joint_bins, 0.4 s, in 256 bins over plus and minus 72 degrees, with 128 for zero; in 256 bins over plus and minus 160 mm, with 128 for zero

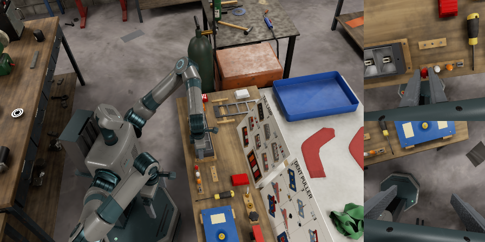R joints 148 48 -101 100 -44 115 -122, 417 -300 346, 0 0 -100, 0 -100 0, 128. L joints 135 26 -113 111 128 -77 95, 492 89 145, 1 -1 -100, 38 -93 1, 18. Torso joints 527. Base. Camera 805 -856 1541, -25 62 -75, 96 26 -11

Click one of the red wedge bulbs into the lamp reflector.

128 128 128 128 128 128 128 255 130 151 122 141 120 124 120 0 129 128 128 128
